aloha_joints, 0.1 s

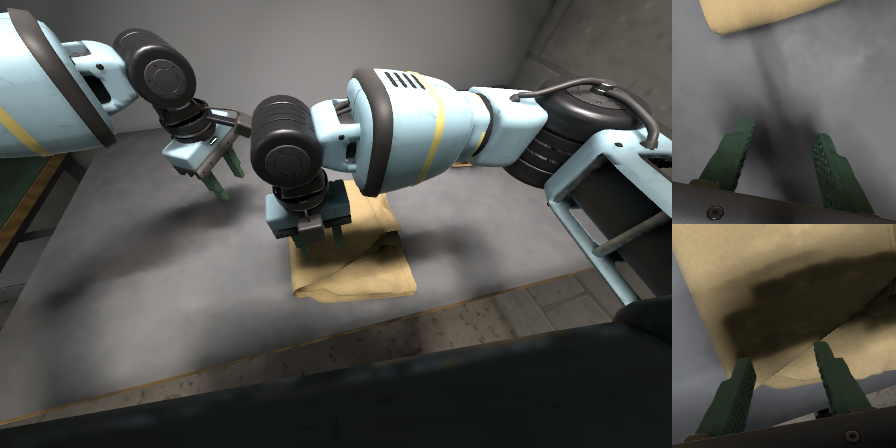R joints 120 13 -88 105 91 -99 91, 422 -18 881, -1 -13 -99, 2 -99 13, 49. L joints 132 31 -101 90 99 -79 -61, 574 145 904, 7 -7 -100, -88 47 -9, 49. Torso joints 350. Base. Head -9 54. Camera 205 -11 1240, 58 -9 -81, -15 -99 0
[2.312, 0.546, -1.770, 1.566, 1.722, -1.385, -1.060, 0.45, 2.102, 0.233, -1.540, 1.837, 1.583, -1.727, 1.585, 0.45, 0.350, 0.000, 0.000, 0.000, -0.151, 0.949]

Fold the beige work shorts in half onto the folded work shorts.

[2.285, 0.513, -1.752, 1.543, 1.715, -1.370, -1.205, 0.45, 2.106, 0.182, -1.563, 1.801, 1.584, -1.714, 1.600, 0.45, 0.350, 0.000, 0.000, 0.000, -0.150, 0.950]
